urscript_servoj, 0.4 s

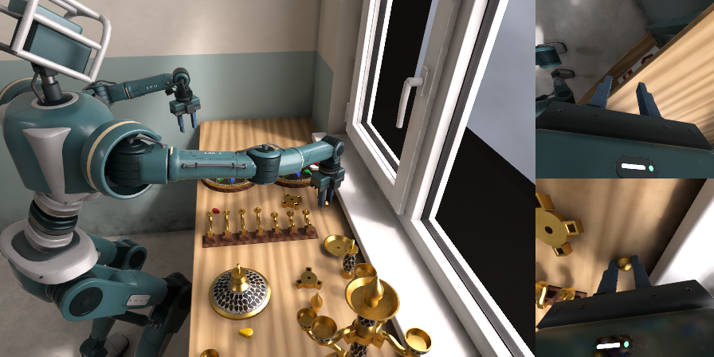R joints 78 42 -92 39 -88 77 -79, 577 -460 709, -1 0 -100, 97 -26 0, 26. L joints 71 27 -65 71 -112 98 116, 569 182 783, 1 0 -100, 98 -22 1, 43. Torso joints 262. Base. Camera -339 -916 1505, 65 50 -57, 61 -79 0
servoj([1.3604, 0.7345, -1.6116, 0.6740, -1.5278, 1.3407, -1.3710]) # right
rq_move(196) # right
servoj([1.2358, 0.4687, -1.1312, 1.2351, -1.9547, 1.7171, 2.0210]) # left
rq_move(154) # left
set_torso([0.262])
set_base([0.000, 0.000, 0.0000])

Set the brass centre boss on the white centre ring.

servoj([1.3721, 0.7437, -1.6124, 0.6910, -1.5308, 1.3518, -1.3625]) # right
rq_move(216) # right
servoj([1.2355, 0.4696, -1.1309, 1.2365, -1.9545, 1.7171, 2.0213]) # left
set_base([0.000, 0.000, -0.0002])
